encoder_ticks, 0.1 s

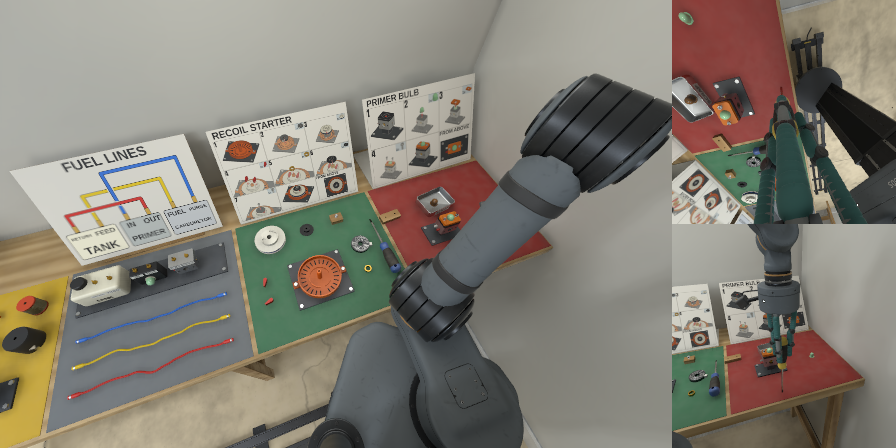R joints -36 67 19 115 -14 53 -24, 460 -72 156, 0 0 -100, -36 -93 0, 33. Torso joints 832. Camera 5 192 772, 51 18 -84, 33 -94 0
1638,2809,2266,3359,1887,2652,1779,33,832

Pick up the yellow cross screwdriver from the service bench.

1645,2801,2244,3351,1876,2686,1770,15,831
